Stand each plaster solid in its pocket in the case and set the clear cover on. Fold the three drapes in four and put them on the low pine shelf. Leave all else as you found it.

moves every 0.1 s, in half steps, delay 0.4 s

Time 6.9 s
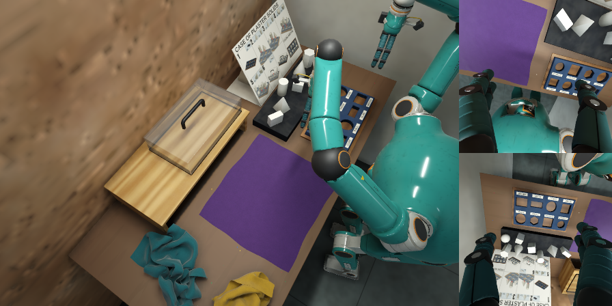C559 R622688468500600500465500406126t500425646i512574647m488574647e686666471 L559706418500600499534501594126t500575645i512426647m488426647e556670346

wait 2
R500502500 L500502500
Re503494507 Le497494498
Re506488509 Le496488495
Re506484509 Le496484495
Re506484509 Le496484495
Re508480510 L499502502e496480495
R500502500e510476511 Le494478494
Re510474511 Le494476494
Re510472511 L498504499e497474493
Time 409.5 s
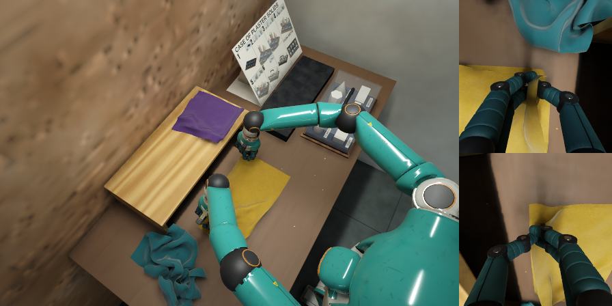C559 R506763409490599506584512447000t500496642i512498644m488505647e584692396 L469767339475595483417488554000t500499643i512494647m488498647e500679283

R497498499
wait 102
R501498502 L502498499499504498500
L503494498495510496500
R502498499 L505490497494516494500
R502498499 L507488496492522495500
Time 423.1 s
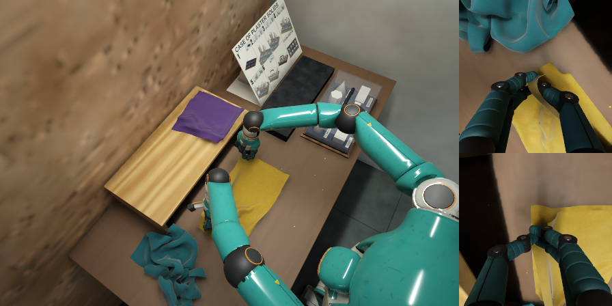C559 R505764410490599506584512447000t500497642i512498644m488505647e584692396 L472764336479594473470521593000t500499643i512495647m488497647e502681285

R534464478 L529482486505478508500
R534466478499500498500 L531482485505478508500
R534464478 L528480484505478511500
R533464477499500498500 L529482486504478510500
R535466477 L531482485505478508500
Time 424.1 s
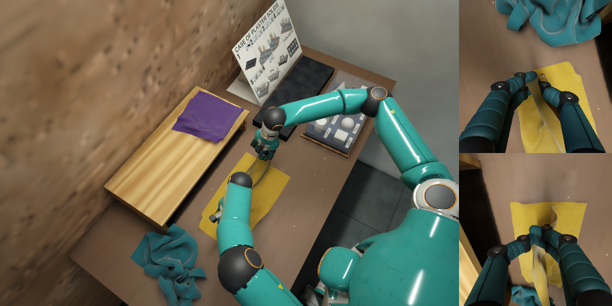C559 R520748400490599506584512447000t500497642i512498644m488505646e600680403 L485755329474593473438505579000t500499643i512494647m488497647e500662280

R542482473499500498500 L533490481500488504500
R542482473 L533492481502488503500
R543480475499500498500 L531492482502490503500
R543480475 L531492482502490503500
R542482473499500498500 L533492481500488504500
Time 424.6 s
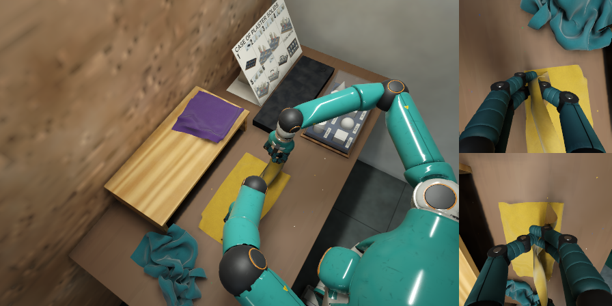C559 R533740392491599506584511447000t500497642i512498644m488505646e610675405 L494752324472592472427498568000t500499643i512494647m488497647e502655279

R542480473 L531490482500488504500
R535478477499500498500 L526488486502488503500
R508476495 L506484498501492502500
R480476513499500498500 L485482510500496500500
R463490524e468496499 L470490517500500500500
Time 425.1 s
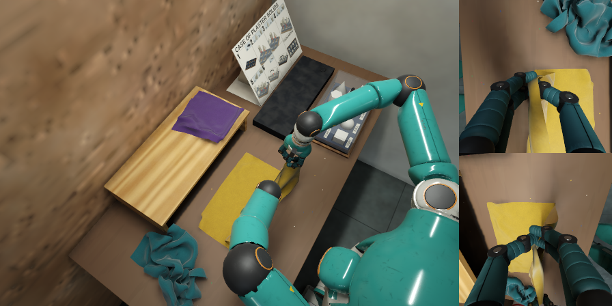C559 R544735385492599506584510447000t500497642i512498644m488505646e619671405 L503749318471591471420494560000t500499643i512494647m488498647e504649278

R456506528 L467500519502504499500
R457518525 L469510518501506497500
R462528522 L470516517501506497500
R465532523501500502500 L472520516502506499500
R465532523 L473520517502506499500
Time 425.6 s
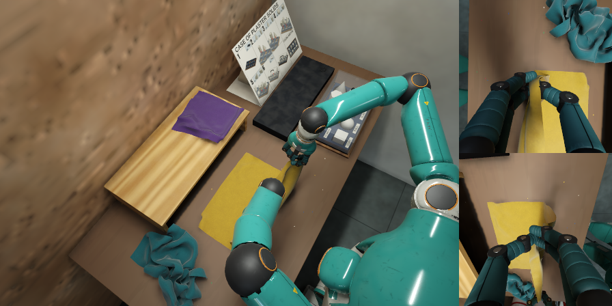C559 R545730385493600505584509447000t500497642i512498644m488505646e619668404 L503746319471591470417492555000t500499643i512494647m488498647e505647278

R462530522 L473520517501506497500
R462530522501500502500 L472520516501506497500
R463532524 L469520515502508499500
R465532523501500502500 L472520516502508499500
R465532523 L472520516502508499500
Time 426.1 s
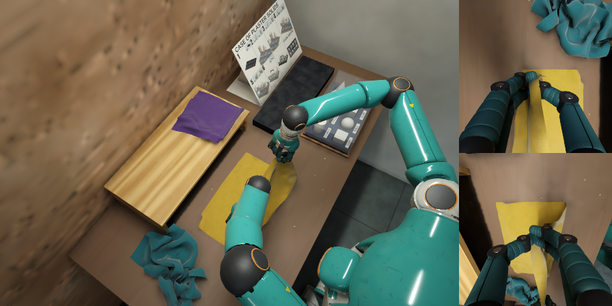C559 R534737392493600505584509447000t500497642i512498644m488505646e610673405 L495750324472592473420493560000t500499643i512494647m488498647e502653278

R465532523501500502500 L472522516502508499500
R465534520501500502500 L473522517501510497500
R465536520 L475524516501510497500
R465536520 L475524516502510499500
R468536520501500502500 L474524514502510499500
